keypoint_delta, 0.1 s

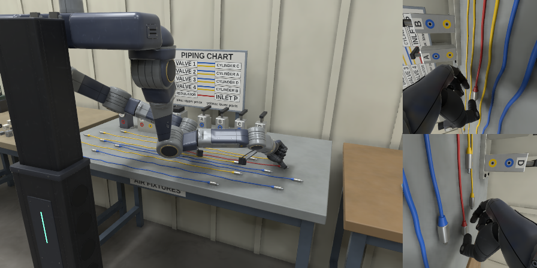R 335 502 1069, 73 68 -1, 2 0 100, 14, tips 17 27 106, 17 67 108, 6 43 74, -10 40 66, -21 39 60. L -94 500 1240, -58 67 46, -62 0 -78, 13, tips 18 -27 106, 18 -67 107, 6 -43 74, -10 -40 66, -21 -39 59. Base. Camera 1366, 0 33 94, 100 0 0

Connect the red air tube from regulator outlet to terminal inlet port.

R497516499507493500508492500t500500500i500500500m500500500r500499500l500500500 L501515499494493500500493507t500500500i500501500m500500501r500500501l500500500 B500500500
